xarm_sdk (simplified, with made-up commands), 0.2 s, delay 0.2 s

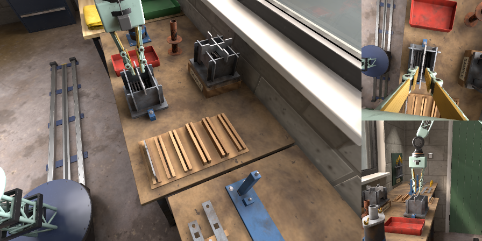R 724 162 986, 1 0 -100, 100 -1 1, 24. Camera 679 -438 1429, 19 55 -81, 93 -37 -3
arm.set_servo_cartesian([724.4, 161.7, 986.0, 179.2, -0.1, 89.5])
arm.set_gripper_position(116)

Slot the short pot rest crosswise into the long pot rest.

arm.set_servo_cartesian([707.5, 82.4, 995.3, 179.5, -0.1, 89.4])
